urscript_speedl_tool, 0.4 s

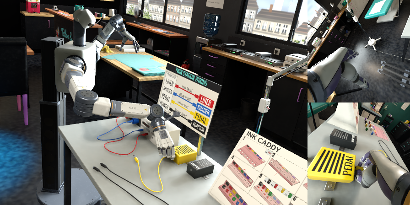R 151 706 1169, 24 97 2, 29 -5 -96, 1, tips 14 35 106, 19 57 108, 7 45 62, -10 43 56, -22 42 51. L -137 403 2066, 0 100 0, -100 0 5, 96, tips 15 12 123, 21 -106 124, 4 -106 125, -13 -107 122, -28 -104 102. Base. Camera 726, 4 35 94, 99 -11 0

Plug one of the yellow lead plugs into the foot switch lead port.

speedl(in_tool([0.013, -0.003, 0.000, -0.03, -0.01, 0.12]), a=5) # right
rq_move(255) # right
set_thumb([-0.004, -0.002, 0.001]) # right
set_index([0.001, -0.003, -0.002]) # right
set_middle([0.000, 0.000, 0.000]) # right
set_ring([0.000, 0.000, 0.000]) # right
set_little([0.000, 0.000, 0.000]) # right
speedl(in_tool([0.000, 0.000, 0.000, 0.00, 0.00, 0.00]), a=5) # left
rq_move(0) # left
set_thumb([0.000, 0.000, 0.000]) # left
set_index([0.000, 0.000, 0.000]) # left
set_middle([0.000, 0.000, 0.000]) # left
set_ring([0.000, 0.000, 0.000]) # left
set_little([0.000, 0.000, 0.000]) # left
set_base([0.000, 0.000, 0.002])
